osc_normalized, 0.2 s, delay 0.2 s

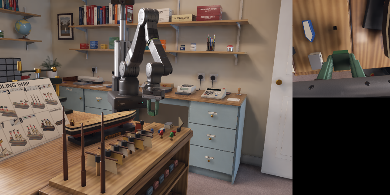R 576 8 98, 0 0 -100, -72 -69 0, 33. Base. Camera 1761 -411 403, -94 30 -18, 30 95 3

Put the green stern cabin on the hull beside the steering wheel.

[0.079, -0.278, 0.047, 0.006, 0.000, -0.036, 0.58, 0.000, 0.000, 0.000]
